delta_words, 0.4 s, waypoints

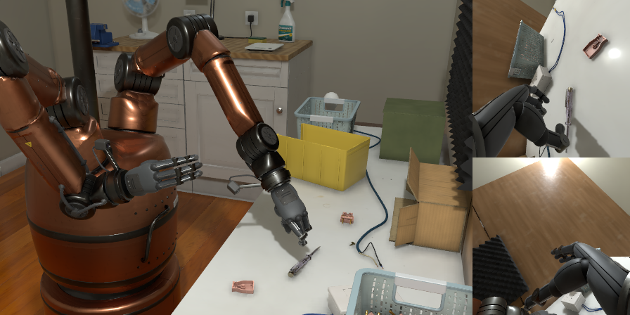R -93 327 856, 89 -16 44, 37 -31 -87, 81, tips 13 -10 103, 18 89 104, 3 90 105, -11 90 102. L 123 526 915, 28 95 10, -35 1 94, 30, tips 13 -10 91, 13 -69 91, 5 -37 62, -8 -34 55. Camera 585, 0 35 94, 100 0 0

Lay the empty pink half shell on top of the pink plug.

R right 0 L left 83 down 24 near 95 tipaway 2 cw 24 tipright 8t500500500i500500500m500500500r500500500
